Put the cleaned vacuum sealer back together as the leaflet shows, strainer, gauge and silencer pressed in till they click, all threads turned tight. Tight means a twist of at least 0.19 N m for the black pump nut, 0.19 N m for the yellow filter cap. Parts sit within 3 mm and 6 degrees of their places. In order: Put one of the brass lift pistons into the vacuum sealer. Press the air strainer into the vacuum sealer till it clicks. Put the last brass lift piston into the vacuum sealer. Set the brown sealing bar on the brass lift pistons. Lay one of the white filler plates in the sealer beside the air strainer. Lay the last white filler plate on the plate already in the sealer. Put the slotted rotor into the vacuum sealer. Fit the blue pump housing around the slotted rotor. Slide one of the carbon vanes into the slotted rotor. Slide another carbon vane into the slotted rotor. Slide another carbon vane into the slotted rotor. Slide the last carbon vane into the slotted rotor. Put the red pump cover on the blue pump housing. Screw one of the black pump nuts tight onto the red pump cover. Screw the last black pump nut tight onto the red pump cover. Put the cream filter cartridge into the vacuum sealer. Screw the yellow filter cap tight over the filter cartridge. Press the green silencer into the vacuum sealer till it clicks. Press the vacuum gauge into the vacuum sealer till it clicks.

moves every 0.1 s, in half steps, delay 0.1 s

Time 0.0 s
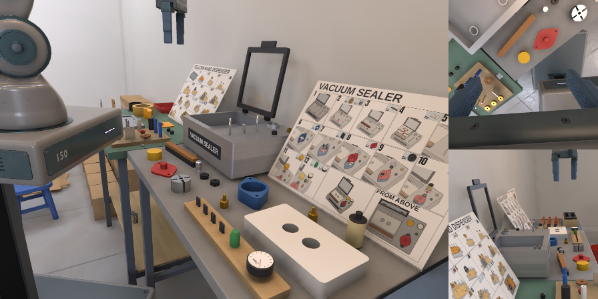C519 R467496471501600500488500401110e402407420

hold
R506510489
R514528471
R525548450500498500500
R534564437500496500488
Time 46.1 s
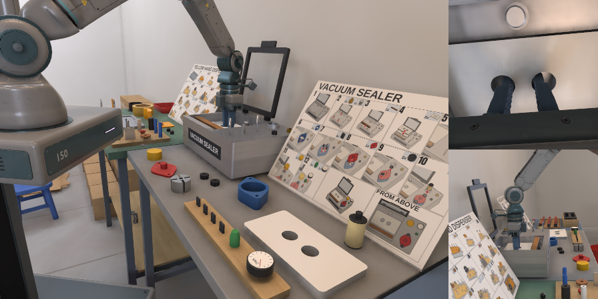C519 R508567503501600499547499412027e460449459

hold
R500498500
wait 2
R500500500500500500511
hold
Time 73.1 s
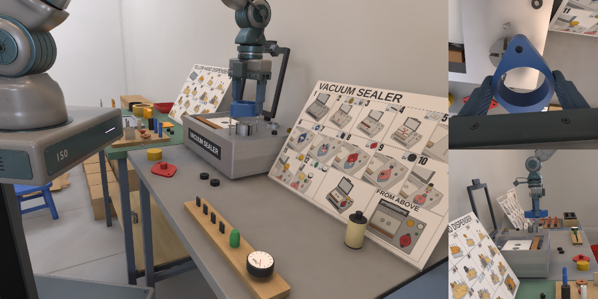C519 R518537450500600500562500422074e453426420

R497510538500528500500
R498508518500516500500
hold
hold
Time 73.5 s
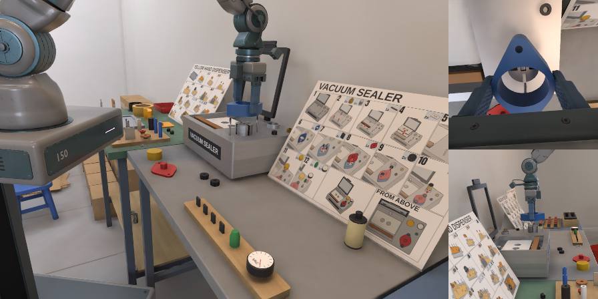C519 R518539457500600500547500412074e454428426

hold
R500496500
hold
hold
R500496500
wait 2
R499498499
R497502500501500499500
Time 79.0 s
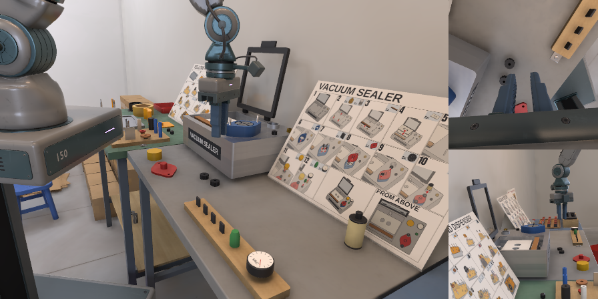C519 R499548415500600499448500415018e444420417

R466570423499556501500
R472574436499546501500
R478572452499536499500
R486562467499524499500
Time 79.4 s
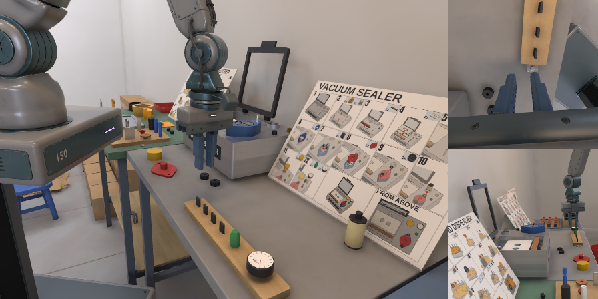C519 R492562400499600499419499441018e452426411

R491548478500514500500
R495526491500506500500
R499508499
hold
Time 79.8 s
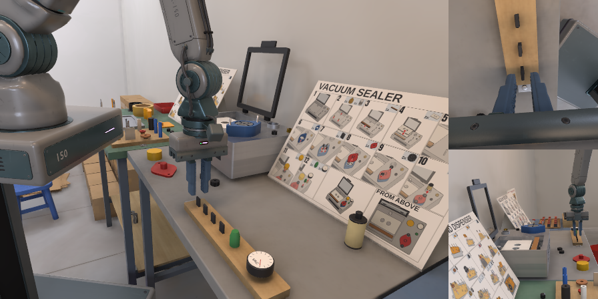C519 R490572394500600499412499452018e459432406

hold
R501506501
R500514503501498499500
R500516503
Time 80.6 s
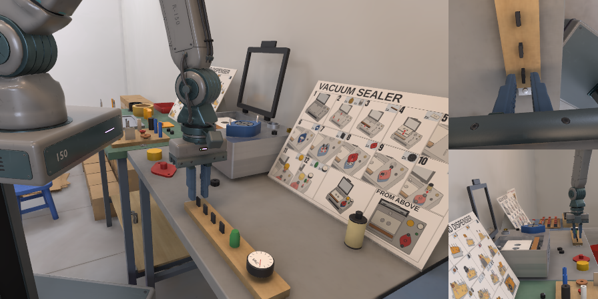C519 R490576395500600500413500452018e462434405

R500502500
R500500500500500500482
hold
hold
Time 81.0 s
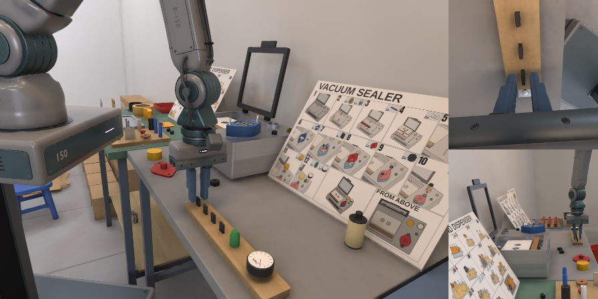C519 R490576395500600500412500452004e462435405

hold
hold
hold
R500478500
R500456503
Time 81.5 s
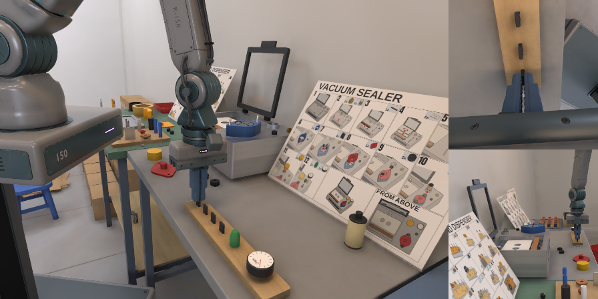C519 R490576395500600500412500452003e462435405

R509440519
R519434539e458462538
R534432564e459466550
R540432580
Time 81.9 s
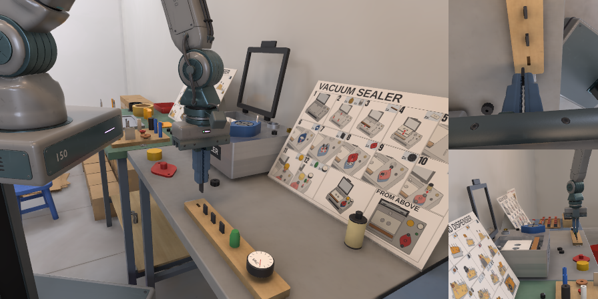C519 R492565399501600500412500452003e455427410

R544436590
R545440591
R546444593
R549448596
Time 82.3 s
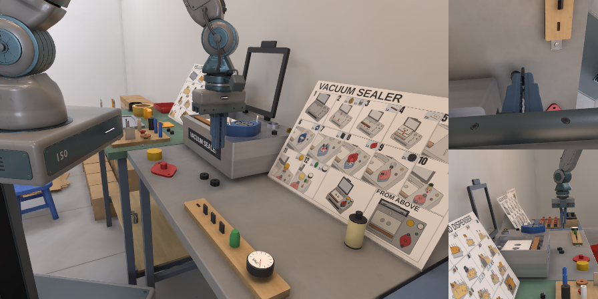C519 R501551417500600500412500452003e448423422

R549452599
R548460597
R544470590
R540482580
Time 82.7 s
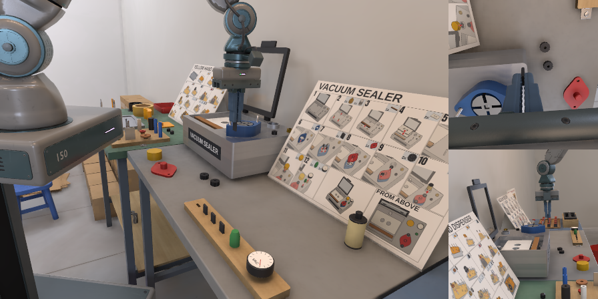C519 R511541438500600499412500452003e446423431

R532498562
R522508545
R512508522
R504502507
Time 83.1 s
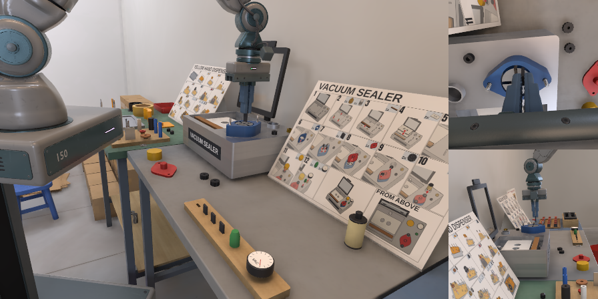C519 R518540451500600500412500452003e449427438

hold
hold
R500502500
R504506502
R506510503500502500500
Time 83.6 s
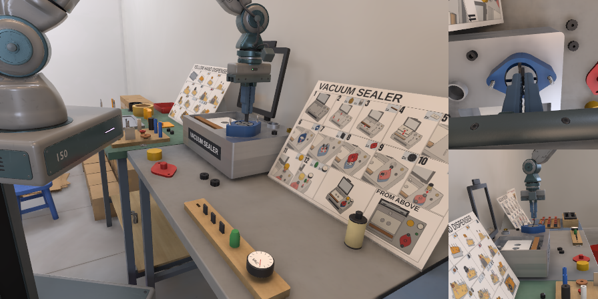C519 R518540452500600500412500452003e450428438

R506510503
R503508503501500499500
R501510501
R500512500
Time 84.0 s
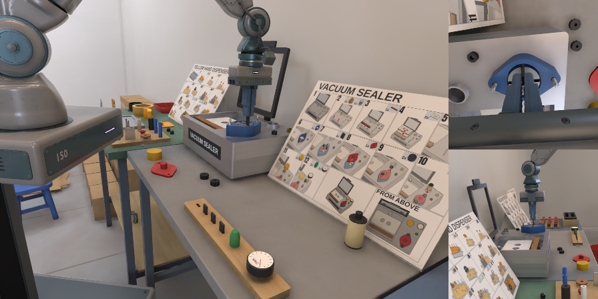C519 R519542453501600500412501452003e451429439

R500512500
R500510500
R500510500
R500512500
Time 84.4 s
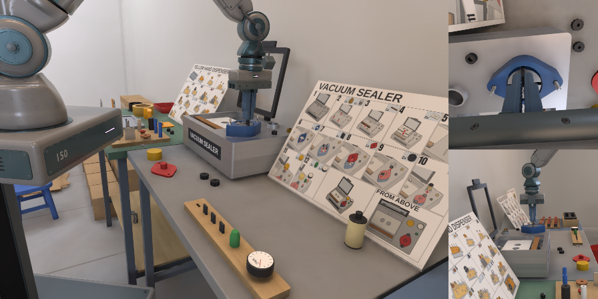C519 R520544453501600500412501452003e452430439

R500512500
R500512500
R499510499
R499508499
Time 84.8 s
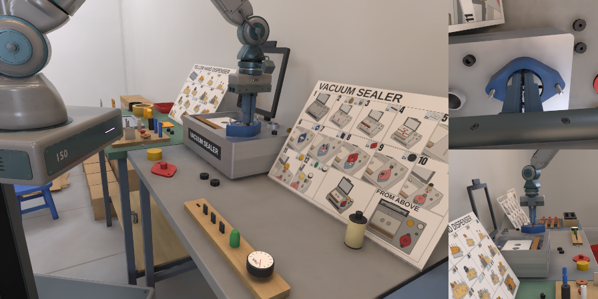C519 R520547453501600500412501452003e454431440

hold
hold
hold
R500500500500500500511
hold
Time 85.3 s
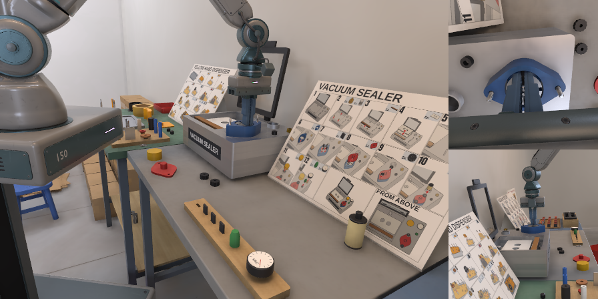C519 R519548453501600500412501452003e454432440

hold
hold
hold
hold
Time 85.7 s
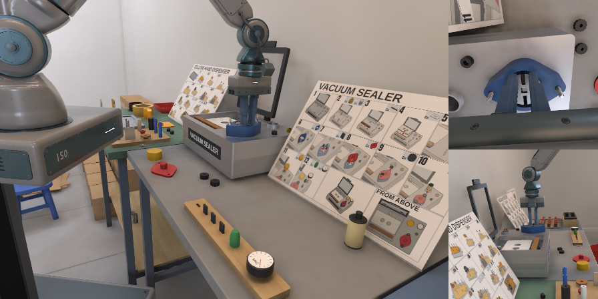C519 R519548453501600500412501452014e454432440

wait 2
R500496500
R497490494
R489482470
R476480438
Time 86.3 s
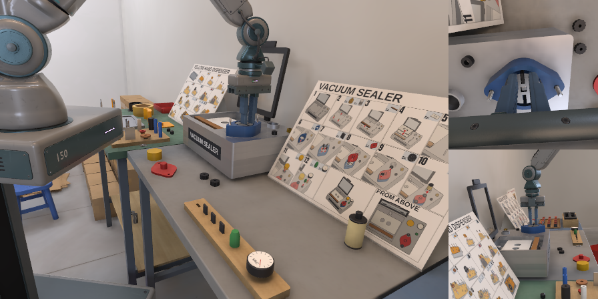C519 R519547452501600500412501452014e454431439

R466496409
R460520393500500500503
R459536389
R459542389499500501500
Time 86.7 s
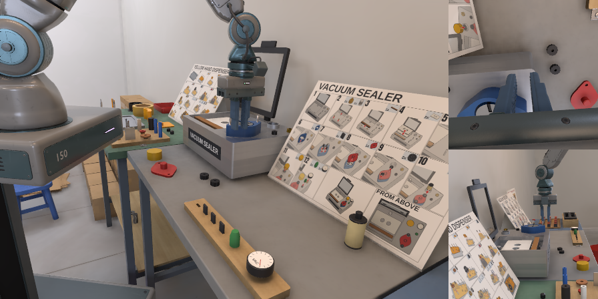C519 R512548433501600500412501452017e450426431

R457546390
R459550392
R460554393
R460556396
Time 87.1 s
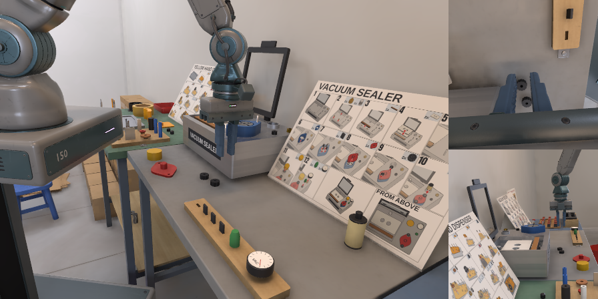C519 R503558410500600500412500452017e453426420

R464552406
R470548419
R478540439
R484532458
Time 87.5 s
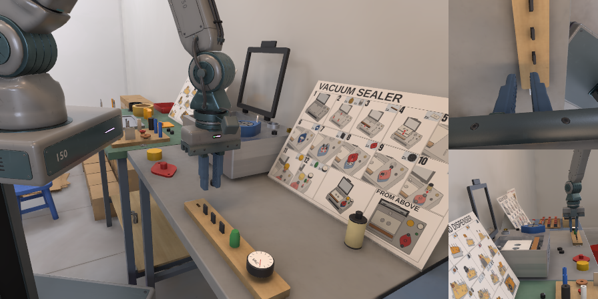C519 R496569391500600500412500452017e458431406

R491518478
hold
hold
hold
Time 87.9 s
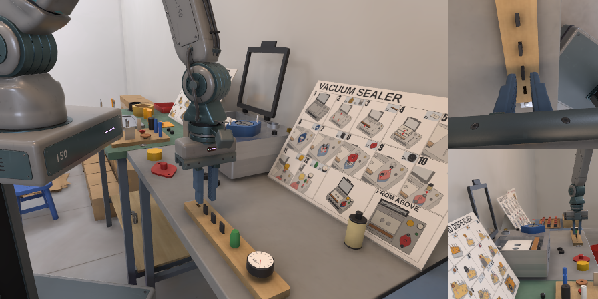C519 R494572387500600500412500452017e460434401

R500506500
R500514503
R500516503
R501512501
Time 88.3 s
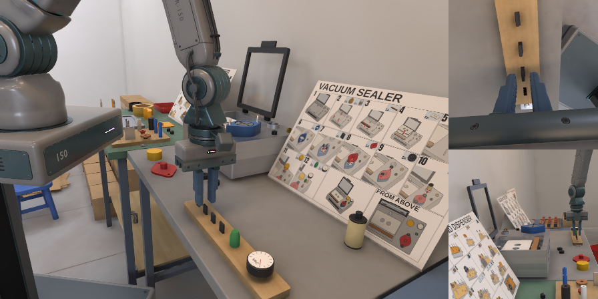C519 R494574387500600500412500452017e461435401

R500510500
R500510500
R500506500
R500502500
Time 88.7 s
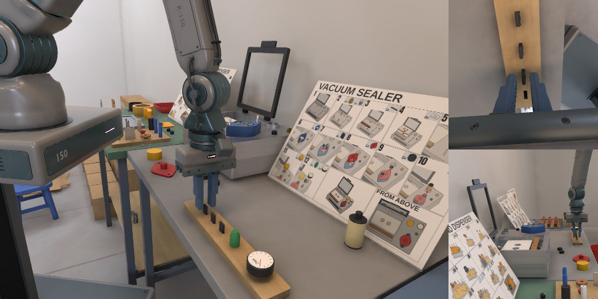C519 R494576387500600500412500452017e463436400

hold
R500500500500500500483
hold
hold
hold
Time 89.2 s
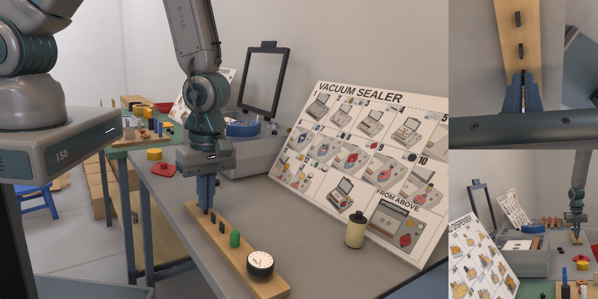C519 R494577387500600500412500452003e463437400

hold
hold
R500478500
R500456503
R506438522
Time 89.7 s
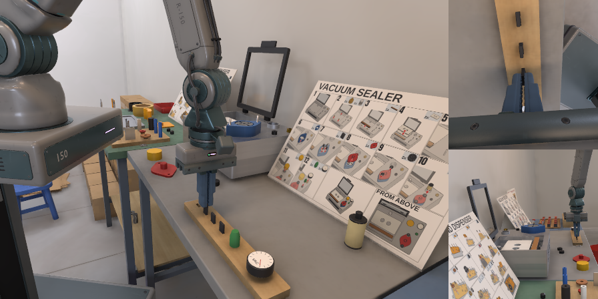C519 R494574387500600500412500452003e462435401

R512430543
R519424569
R521424586
R525428596
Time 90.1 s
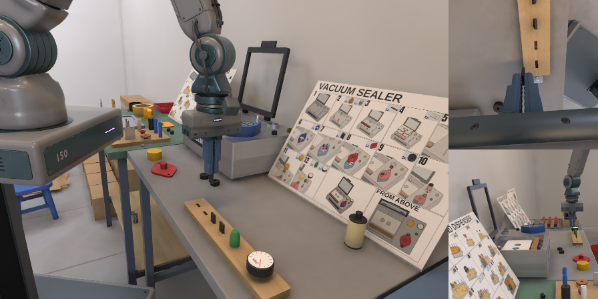C519 R497559398501600500412500452003e453426410

R528430599
R528436602
R529440603
R529446606
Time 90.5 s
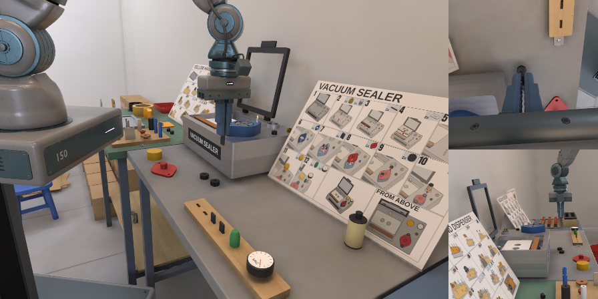C519 R503544419500600499412500452003e444421422

R529452609
R530460613
R530472613e508512536
R529496603
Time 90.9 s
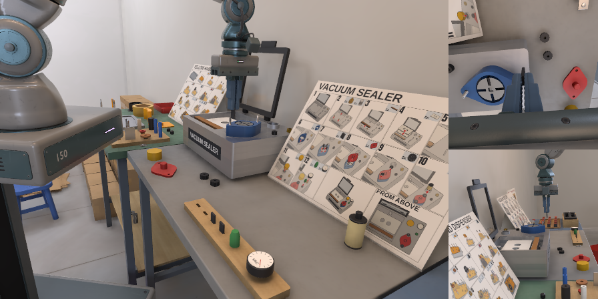C519 R509534443500600499412500452003e441420431

R524516586
R517530560
R509534537
R505524517
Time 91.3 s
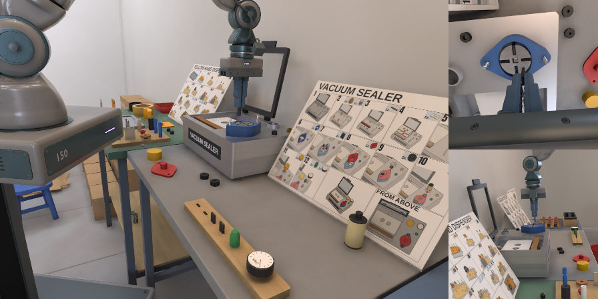C519 R514538459500600499412500452003e446425439

hold
R501500499500498500500
hold
hold
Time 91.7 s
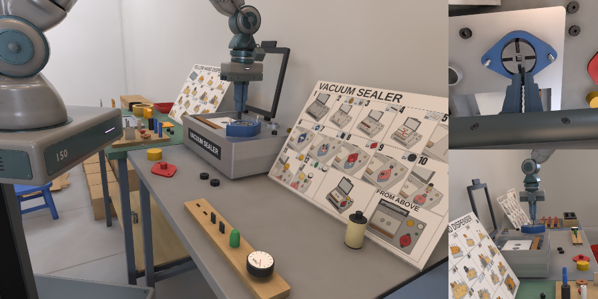C519 R514540460500600500412500452003e448427440

hold
R501504501501500499500
R506508503
R506510503501502499500
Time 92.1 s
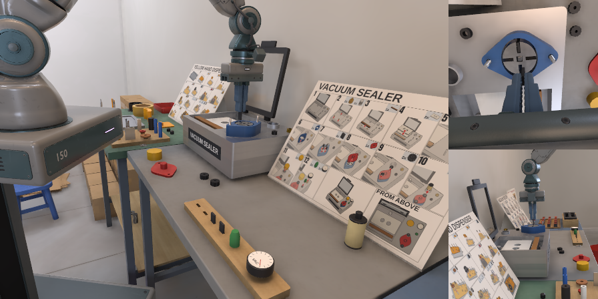C519 R515541460501600500413501452003e448427440

R503510503
R501510501501500499500
R501510501
R500510500
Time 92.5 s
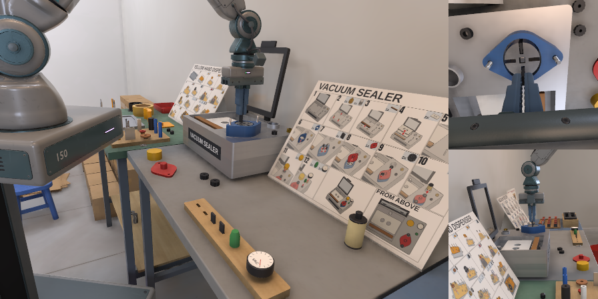C519 R515543461501600501412502452003e449428441

R500510500
R500512500
R500512500
R499512499
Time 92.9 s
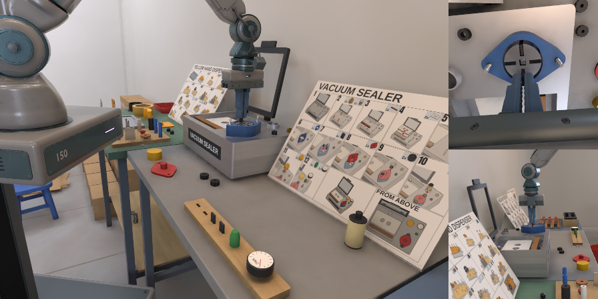C519 R515545461501600501412502452003e451429441

R499510499
R500512500
R500510500
hold
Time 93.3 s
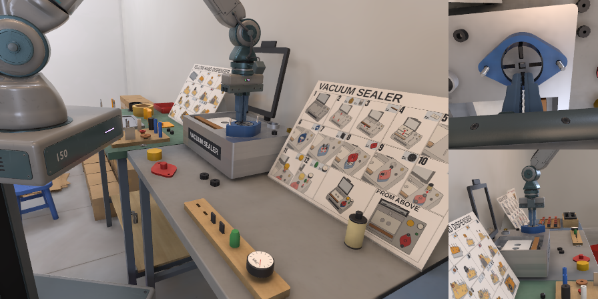C519 R515548461501600501412502452003e452430442

hold
hold
R500500500500500500511
hold
hold
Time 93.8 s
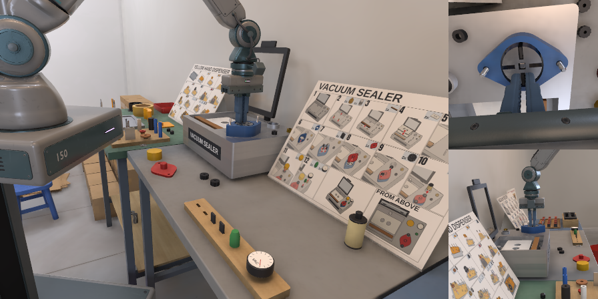C519 R515548461501600501412502452014e452430442

hold
hold
hold
R500496500
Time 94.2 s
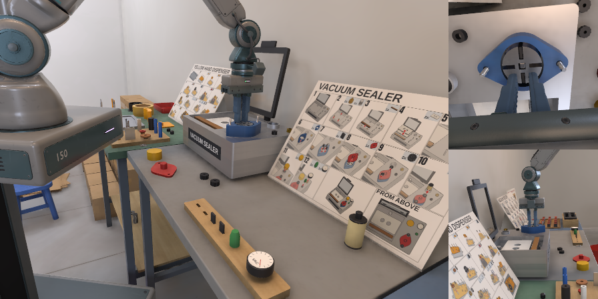C519 R515548461501600501412502452014e452430442

R499488496
R494466476
R490452447
R483468413
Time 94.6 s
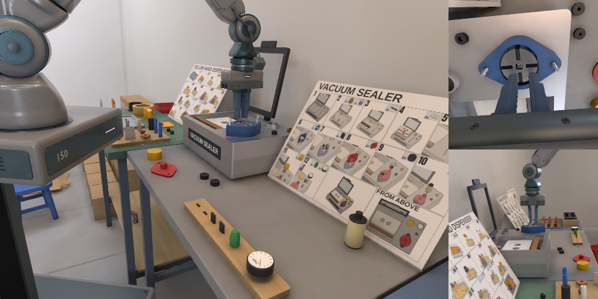C519 R514544458502600501412502452014e450429440

R479498387499500501503
R475522377
R474532376
R475540377
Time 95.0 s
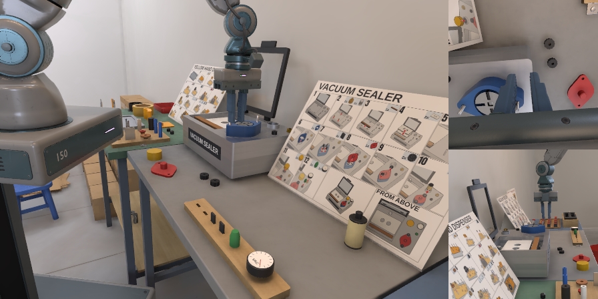C519 R510544434501600501412501452017e447423430

R478546380
R477552383
R476554384
R476556387
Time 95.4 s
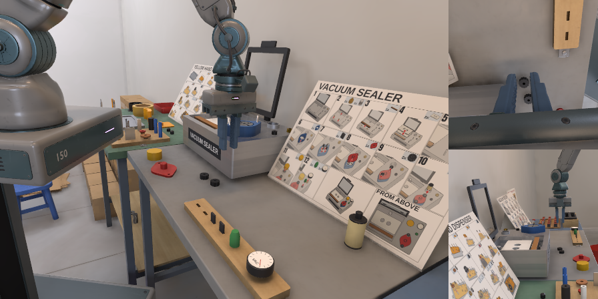C519 R505554409501600501412501452017e451425418

R477558388
R479556400497500500500
R483552416
R487544438
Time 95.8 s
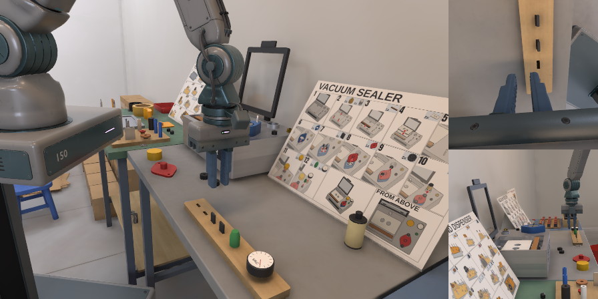C519 R500566387501600500412501452017e457430404

R492536456
R495520477
hold
R500500500
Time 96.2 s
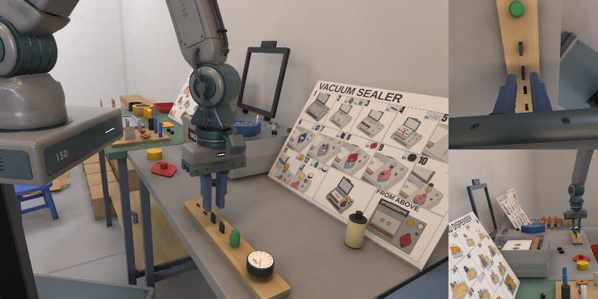C519 R498572379501600500412501452017e461435396

R500500500
R500502500
R499508501501502501500
R500514503
R500514500
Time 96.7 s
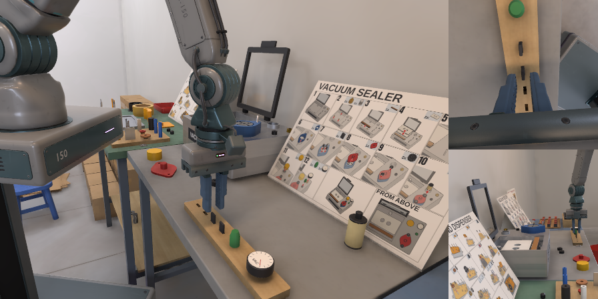C519 R498573379501600500412500452017e462436396

R500510500
R500510500
R500512500
R500508500
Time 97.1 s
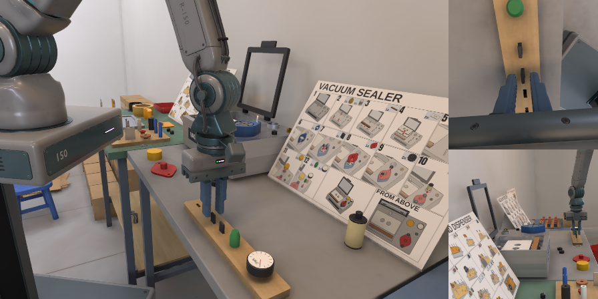C519 R498576379500600500412500452017e463438395

hold
hold
R500500500500500500483
hold
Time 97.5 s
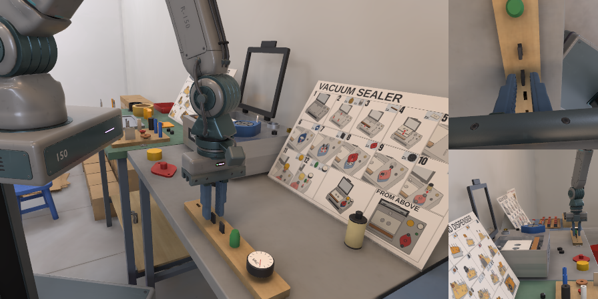C519 R498577379500600500412500452017e464439395

hold
hold
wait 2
R500478500
R501456504500498500500
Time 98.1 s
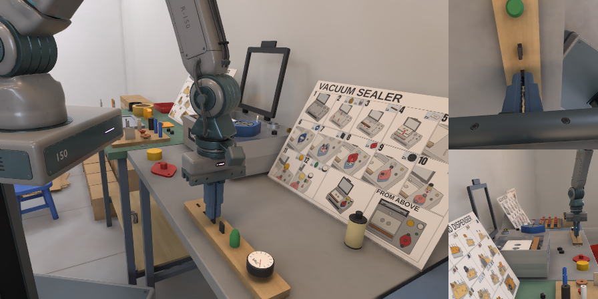C519 R498577379500600500412500452003e464439395

R506436524500486500500
R515430549500472500500
R523430576499456501500
R529434598499444501500
